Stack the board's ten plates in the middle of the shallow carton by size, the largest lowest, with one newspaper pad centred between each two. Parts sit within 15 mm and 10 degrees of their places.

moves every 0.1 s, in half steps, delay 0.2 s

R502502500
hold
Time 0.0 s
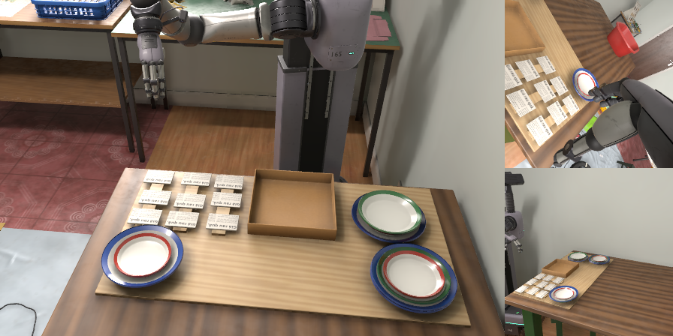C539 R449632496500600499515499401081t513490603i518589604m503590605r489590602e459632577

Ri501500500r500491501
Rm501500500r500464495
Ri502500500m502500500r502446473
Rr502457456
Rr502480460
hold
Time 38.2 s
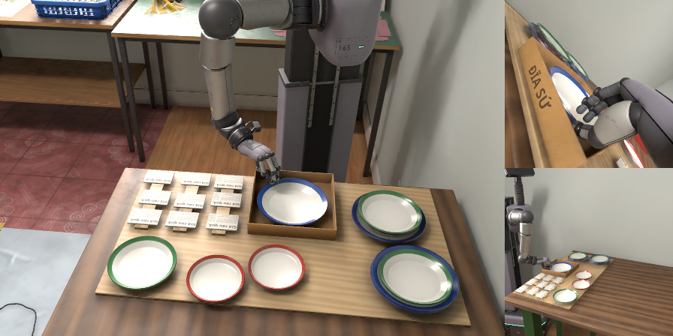C539 R516686476533585458553447434009t513526603i520549604m504547604r492536547e487590494

R475468456521536514500i500516500m501516500r500499504
R465476444523538514500r500499503
R461484434525540513500
R458492431525540512500m500502500r500500501
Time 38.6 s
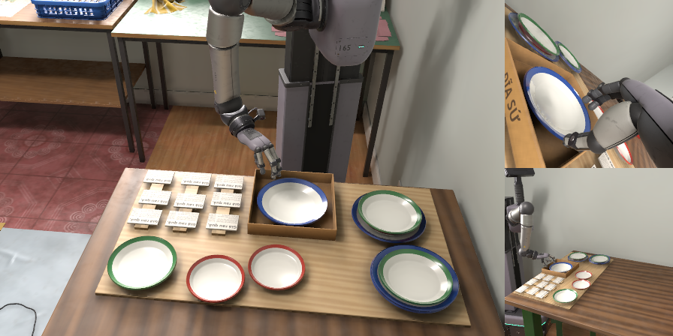C539 R513679472523590462546455423053t512506605i520572606m505572606r492534553e492578495

R458498429524540510500m500501500
R458504431524538508500
R456510431526538507500
R458516431528538507500
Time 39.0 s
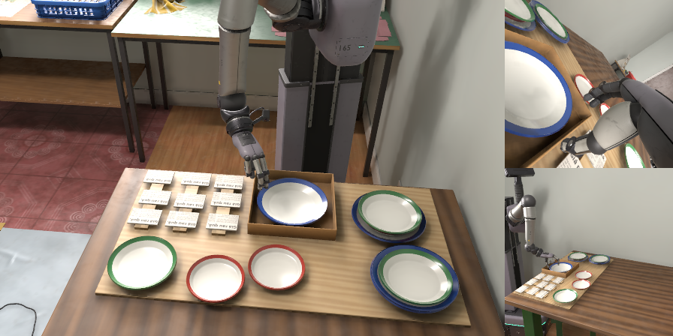C539 R505677461510595472530470409060t512503604i520575605m505576605r492534555e500569496

R458524433527538505500
R464528440527538503500
R470528451527540501500
R479522467523532502500
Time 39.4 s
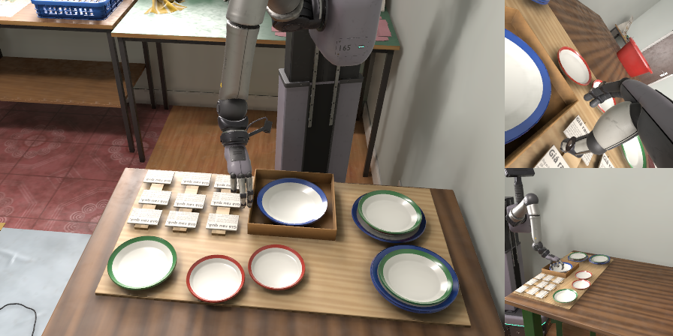C539 R498679450502599486510486401060t512503604i520575605m505576605r492534555e505568494

R491512483513520502500
hold
hold
hold
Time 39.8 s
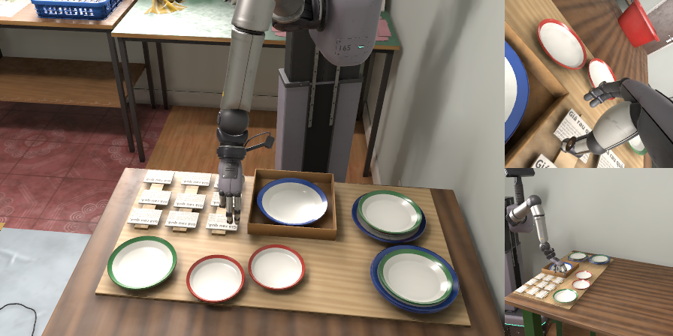C539 R493683444500600500491500400060t512503604i520575605m505576605r492534555e508571491

R500524500500500500500
R500546500
R498556502500502500500
R496550503t500504500i500496500m500496500
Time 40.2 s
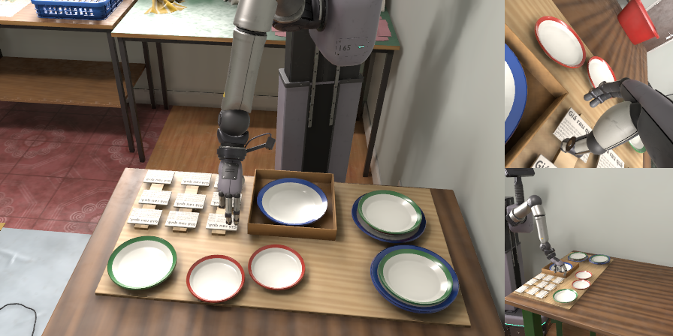C539 R493684444500600500490500401060t512503604i520575605m505576605r492534555e509572490

R496532503t500505500i500495500m500495500
R498516500i500495500m500495500
Rt500505500i500495500m500495500
Rt500504500i500496500m500495500
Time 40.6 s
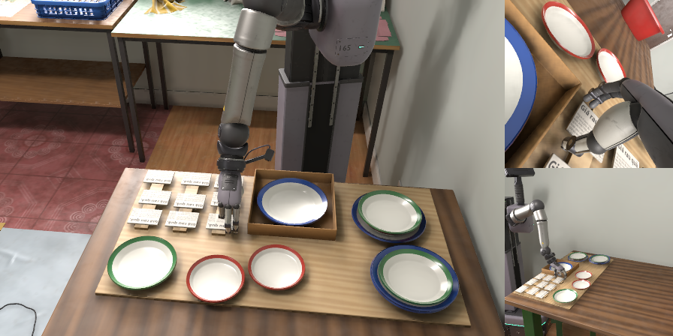C539 R493692444500600500489500401054t512506605i520572605m505573606r492534555e509579487

Rt501500500i500499500m500499500
Rt500503500i500499500m500499499r500500499
Rr500500498
Rt500505500
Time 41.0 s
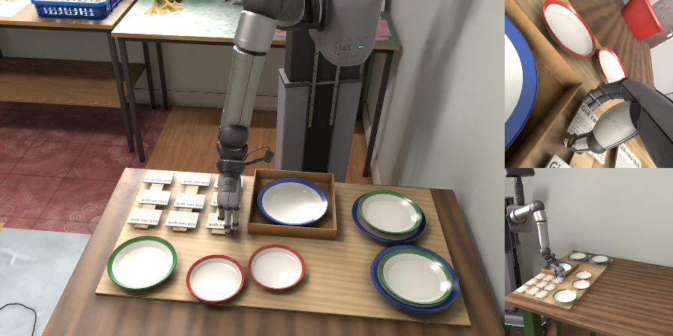C539 R493692444500600500489500401048t513508605i520569605m505569606r492534555e509579486

R500496500t500504500i500498500m500498500r500500498
R500488500
R500474500
R502456502
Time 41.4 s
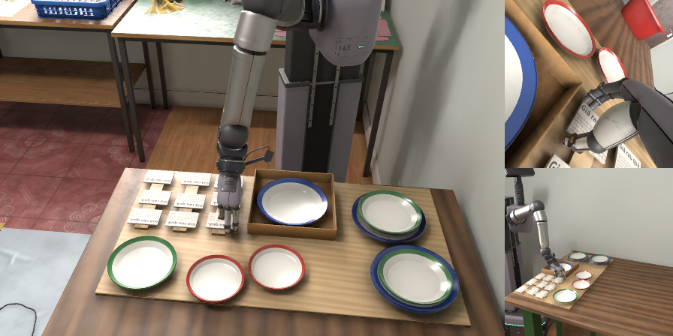C539 R493692444500600500489500401047t512509605i520569605m505569605r492534553e509579486

R513446504500500498500
R531446510499500496500
R559454521
R588460532501498494500
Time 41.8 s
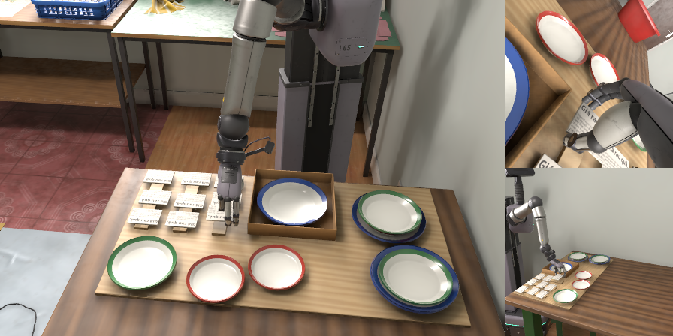C539 R493685444500600500489500401047t512509605i520568605m505569605r492534552e509574489

R612468540
R622476544499498494500
R627490545499500494500
R629504546499500494500
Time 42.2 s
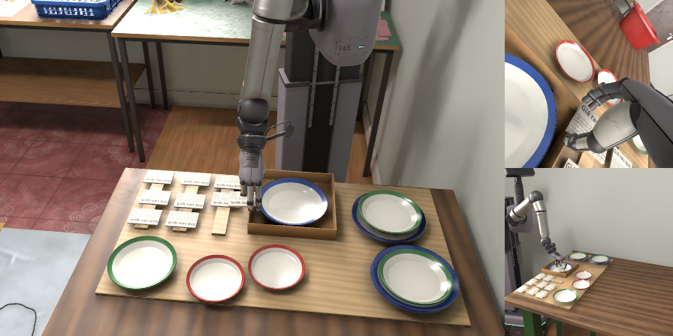C539 R508678449503600500489500401047t512509605i520568605m505569605r492534552e517565492

R614518541501500494500
R590528534501498494500
R559530523
R531520512499498496500
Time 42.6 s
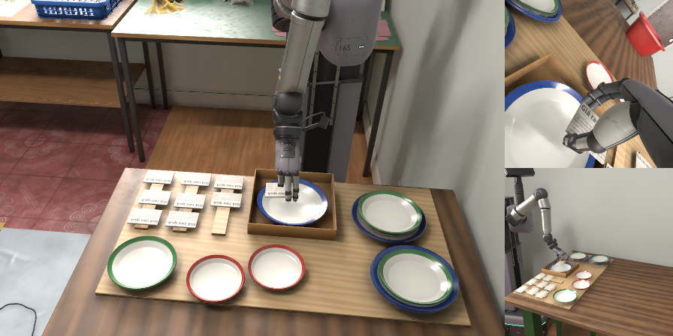C539 R528678456506600499489500401047t512509605i520568605m505569605r492534552e535563493

hold
R504504501500500498500
hold
hold
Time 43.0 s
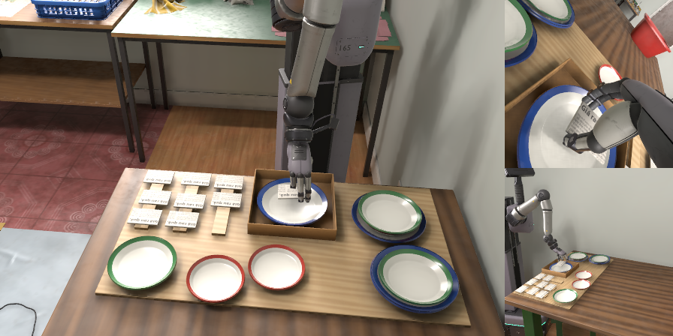C539 R534681458508600499490500400047t512509605i520568605m505569605r492534552e541566492

R500502500
hold
R498502500
hold
R498502500
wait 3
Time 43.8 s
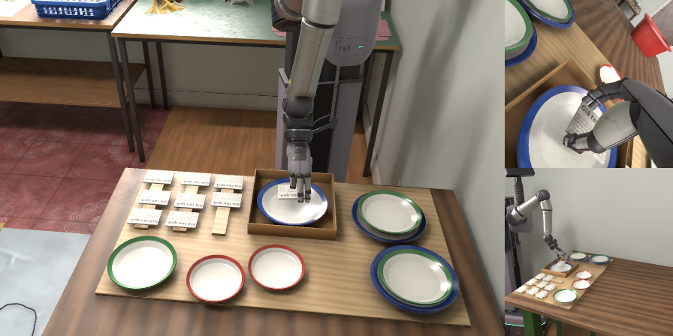C539 R534681458509600499490500400047t512509605i520568605m505569605r492534552e540566492

R502526502
R502548502500502500500
R502558502
R502550502t500503500i500499500m500499500
R502534502t500501500
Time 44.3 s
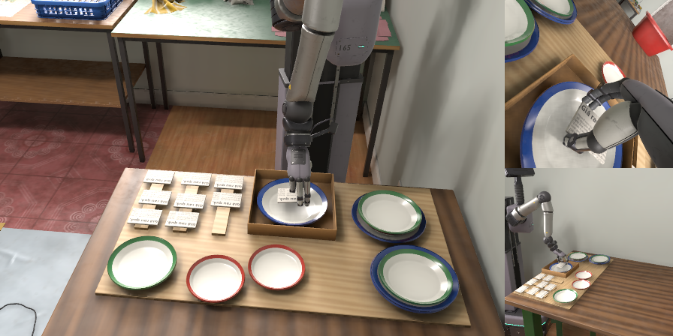C539 R534685458509600499490500401047t512509605i520568605m505569605r492534552e540569490

R500520502t500499500i500501500m500501500
Rt500498500i500502500m500502500
R500504500t500497500i500503500m500503500
Rt500498500
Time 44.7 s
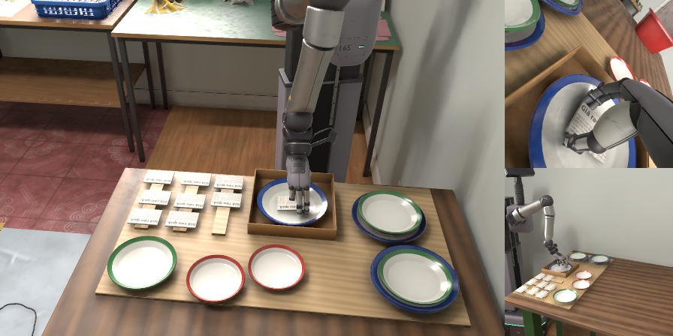C539 R534691458509600499489500401049t512508605i520569605m505570605r492534552e541575487

Rt500499500
Rm500502500
hold
R500494500
R500476500
R505464495496492501500t500508500i500492500m500492500r500500503
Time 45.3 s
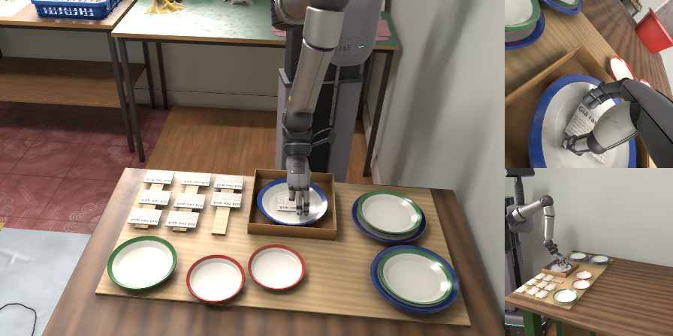C539 R534691458509600499489500401053t512506605i520571605m505572605r492534552e541575487

R514462487491478504500t500512500i500488500m500488500
R525464473485466505500t500511500i500488500m500488500
R536466456481458506500t500510500i500494500
R546466444480456504500t500503500i500496500m500495500
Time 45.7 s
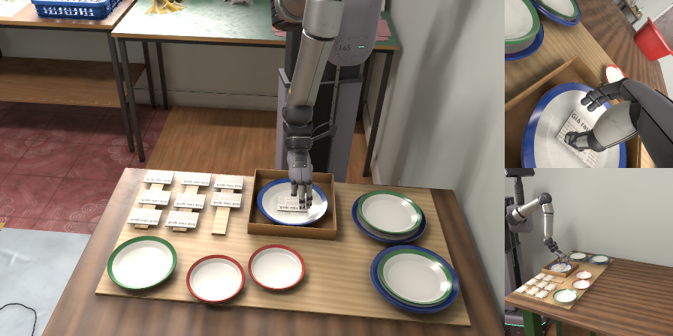C539 R535685457508600496496497400037t512514605i520563606m505564605r492534555e541571489

R553470437480456502500t500504500
R557474434480456500500i500498500m500499500e500502498
R556480432480456500500t500504499i500497499m500498499r500500499
R556484432479456498500t500501500i500499500m500499500r500500501
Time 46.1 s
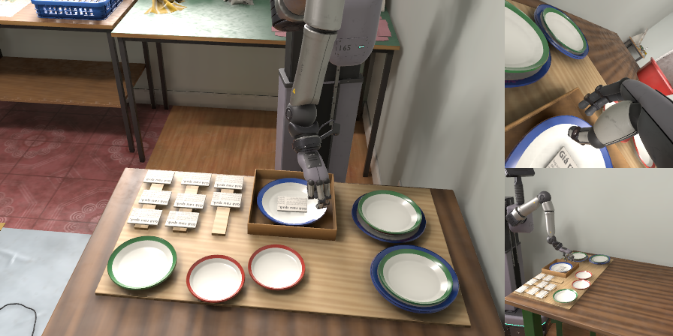C539 R543679448508599487521486403025t512520605i520557606m505558605r492534555e541568490

R556488430479456496500
R555492428481456496500r500500501
R555494428485456495500
R555496428489456496500
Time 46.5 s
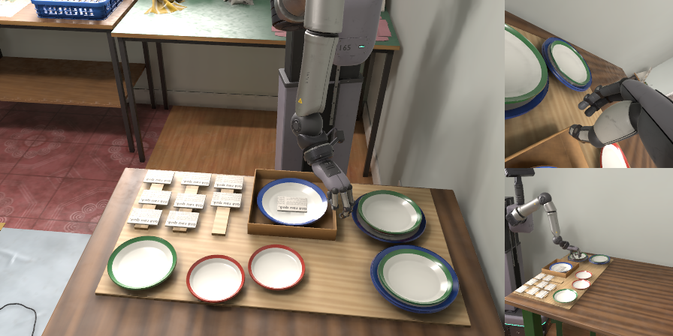C539 R552676436513597478545475414022t512522605i520556605m505557605r492534556e539571489

R555498428495456497500
R555502426498456498500
R555504426498456500500
R550506431498456500500
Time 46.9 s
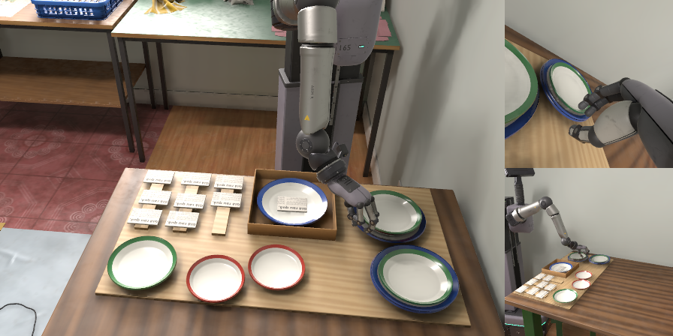C539 R562675423521595478564469430022t512521605i520556606m505557605r492534556e535577485

R540508445498456500500
R528508464500464500500
R515506483500478500500
R507502495500490500500
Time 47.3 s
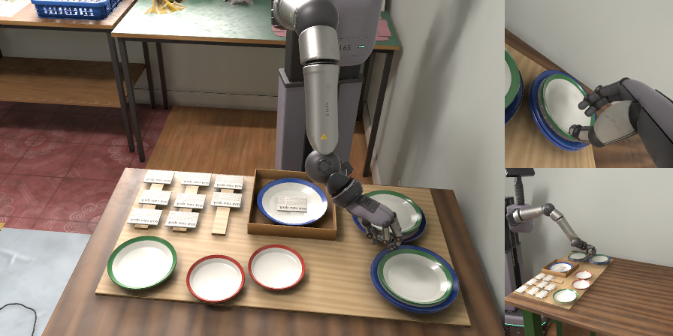C539 R570676412526595483580469449022t512521605i520556606m505557605r492534556e535588481

hold
hold
hold
R501524494
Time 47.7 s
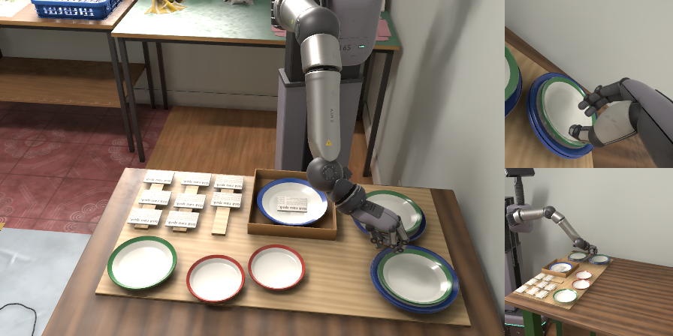C539 R571676411527595485583469454022t512521605i520556606m505557605r492534556e536593480

R502542489
R504550489
R508542490
R513532491501500504500
R518526490503500507500
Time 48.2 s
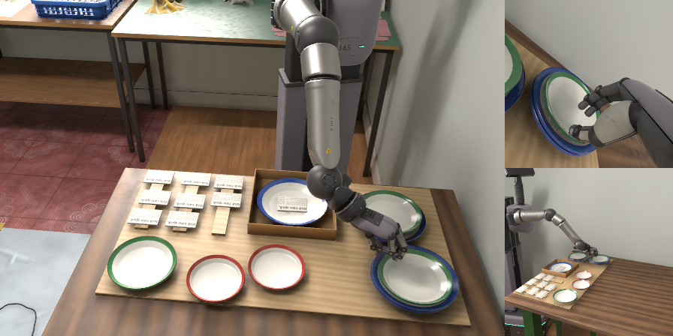C539 R572681410527595485583469454022t512521605i520556606m505557605r492534556e536598479

R524522487507500515500
R526522487510500520500t500501500
R528524486513500524500
R526526489513500526500
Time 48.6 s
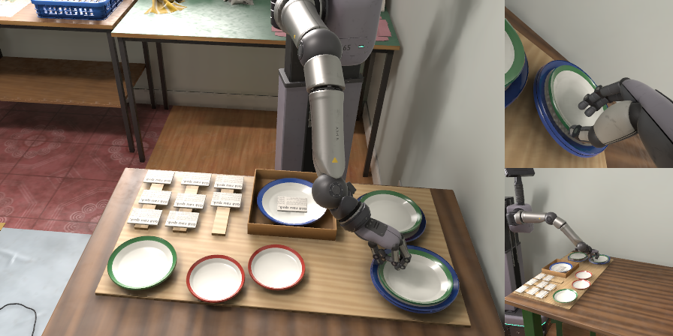C539 R574686408524596487584473454023t512521605i520556606m505557605r492534556e539604479

R521524492510500520500t501501500
R515520495507500513500
hold
Rt500498500
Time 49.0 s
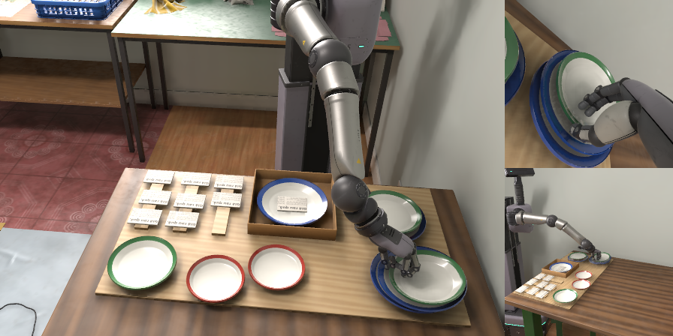C539 R577689406510599494587488453020t512524604i520556606m505557605r492534556e545611480

R500510502t500498500
Ri500495500m500496500
Ri500495500m500495500
Ri500494500m500495500
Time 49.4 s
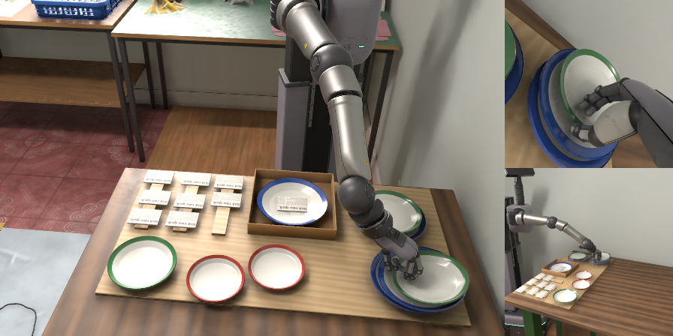C539 R578689406508600495587491452020t513524604i520556605m505557605r492534556e546613481

Ri500494500m500495500
Rt500498501i500494500m500495500
Ri500494500m500500499
Rt500500501i499498499m500499499
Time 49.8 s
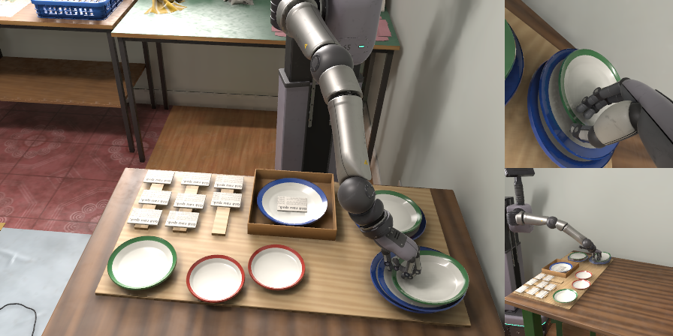C539 R578689406508600495587491452015t513523604i520550606m505552605r492534556e546613481

Rt500508498i499496498m500496498r500500498
Rt501515495i498493496m500492497
Rt502519493i498491496m499490496r500500497
Rt502518494
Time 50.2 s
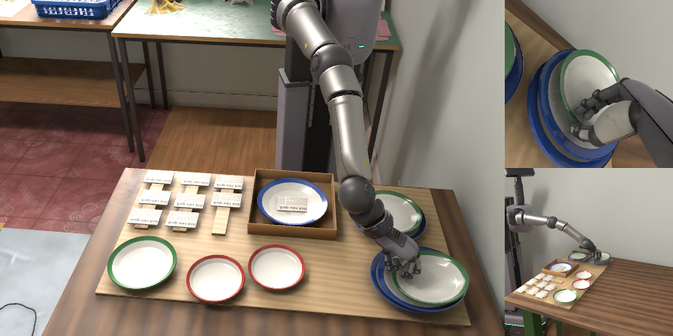C539 R578689406508600495587491452012t513524604i520547606m505550605r492534556e546613481

Rr500500498
Rr500500498
Rr500500498
hold
Rr500500498
hold
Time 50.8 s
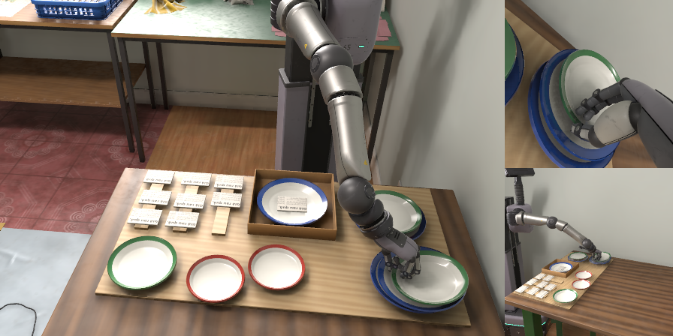C539 R578689406508600495588490453010t512525604i520546605m505550605r492534550e546613481

hold
R496502501493502487500r500501498
R494494503487502474500
R494482503481502463500
R498470500478500457500
R502460500475500456500t502515495r500501499
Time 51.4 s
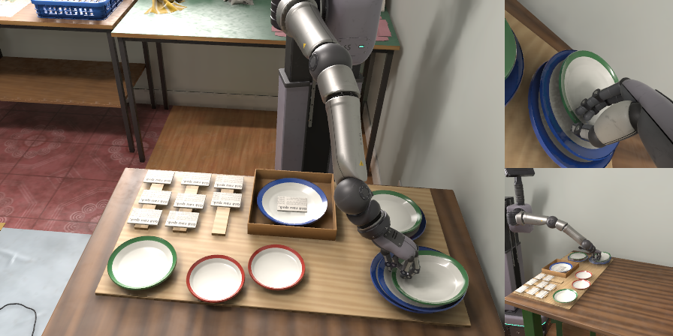C539 R578689406514599492587484453010t512525604i520546605m505549605r492535548e544611480

R507454497475500456500
R513448493476500458500t502513496i499493498m500492497
R519444492476500458500
R515442495477500456500i499493498m500492496
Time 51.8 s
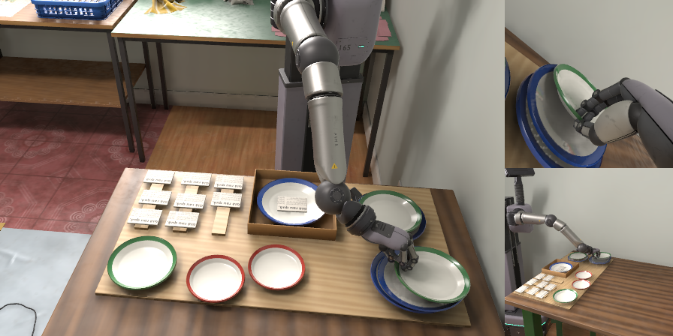C539 R579683405538590479579457457001t513531602i519543604m504545604r492536547e536607479

R508440498477500456500t502513495i498492497m500492496
R496442503477500456500
R485440509478500457500i497491497m499491496
R482440510482500469500t501512496m499491495
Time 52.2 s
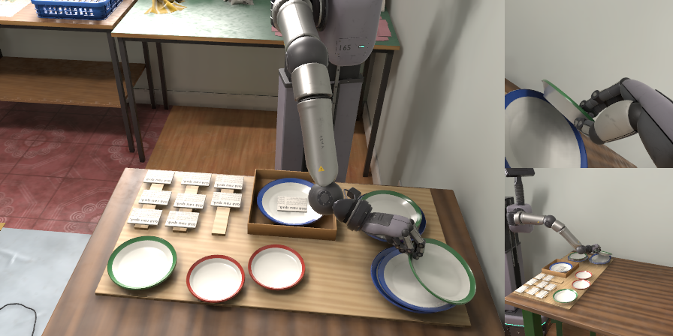C539 R582673404559574468565433464000t513532602i520542605m505544604r492536547e531608478

R478438512
R466450513
R442468517
R411484523
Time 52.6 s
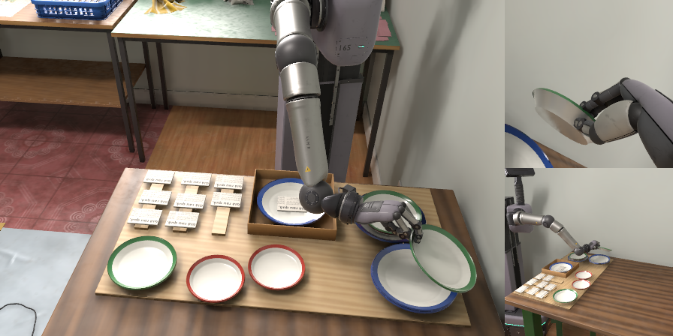C539 R580662405571558460551418472000t513532603i520542605m505543605r492536547e526605478

R383494529e431476511
R368502532500502500500e421484515
R362510535500504500500
R362520537500512500500
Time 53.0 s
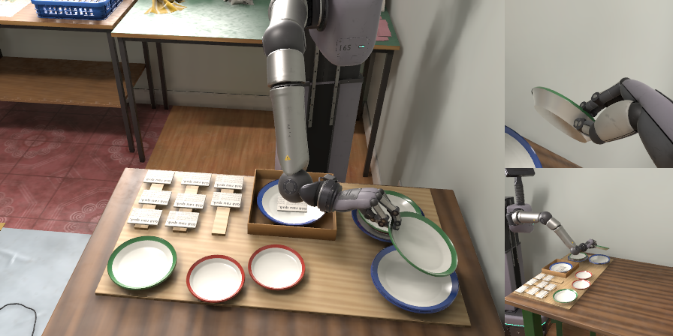C539 R567657408571557460550418472000t513532603i520542605m506543605r492536547e518598479

R362526537500522500500
R364530536500528500500
R366534536500532500500
R368538536500532500500
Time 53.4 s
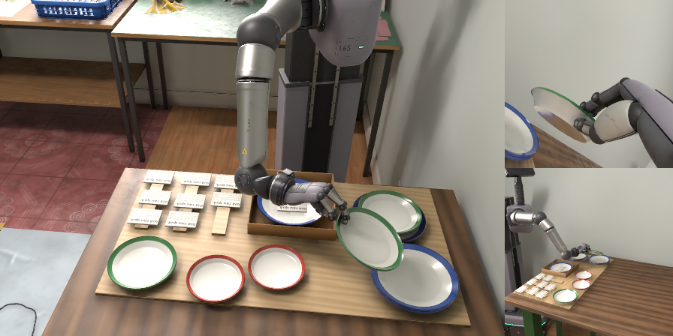C539 R543660414569558456549418469000t513532603i520542605m506543605r492536547e505597483

R373542537500532500500
R392538531500532500500
R417532526500530498500
R452520515500520500500
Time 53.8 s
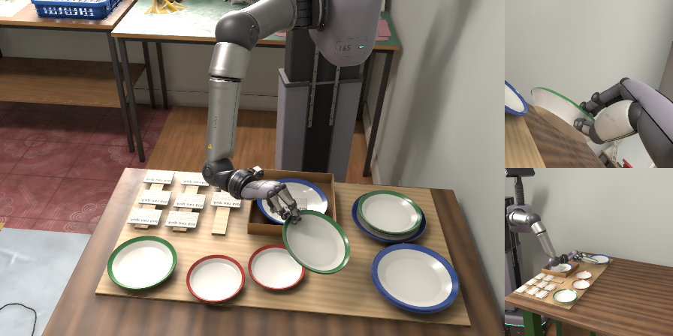C539 R521666419559558444542418461000t513532603i520542605m506543605r492536547e494598488

R477512508500512500500
hold
hold
R502500500
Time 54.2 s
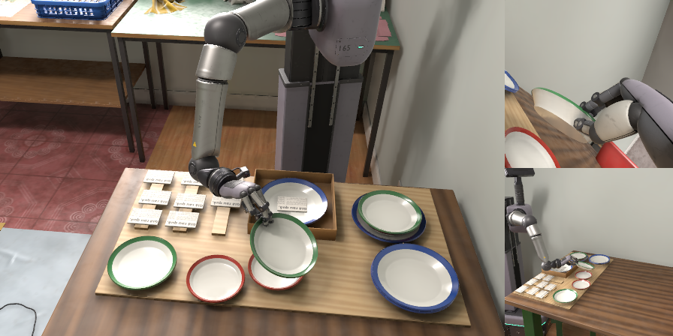C539 R510670422551558437536418455000t513532603i520542605m506543605r492536547e489600491

hold
hold
Rt503513495m498491494
R504498501
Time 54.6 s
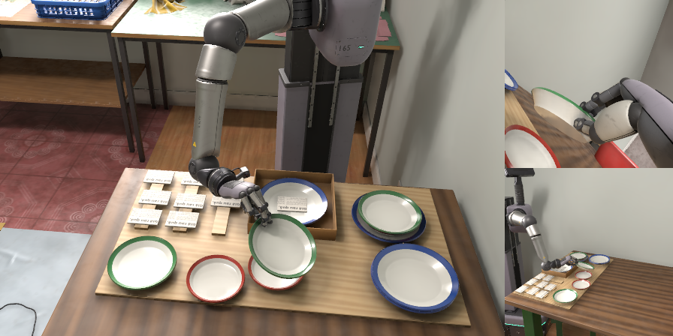C539 R509670422551558436536418455000t513532603i520542605m506543605r492536547e489600491

hold
Rm503493496
hold
hold
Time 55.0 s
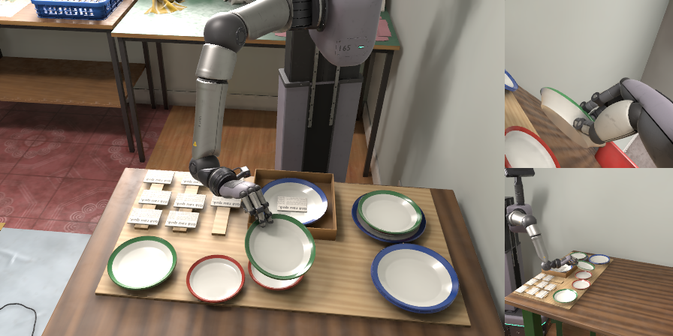C539 R510670422551558436536418455000t513531603i520542605m502542603r492536547e489599491

hold
R498518498
R493536497498500498500
R493548497
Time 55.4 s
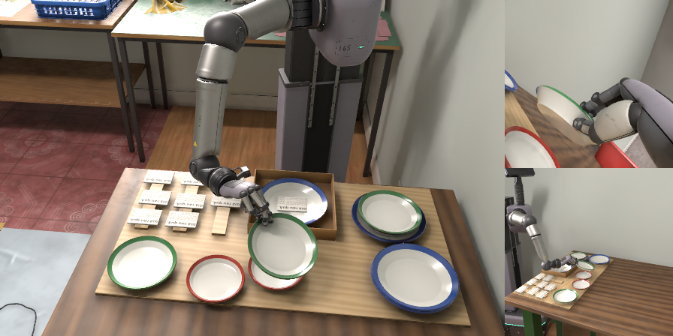C539 R510670422551558436536418455000t514531603i520542605m506542604r492536547e489599491

R496550499500500500500
R498548502510500510500
R499546504522500518500
R499540506529500525500
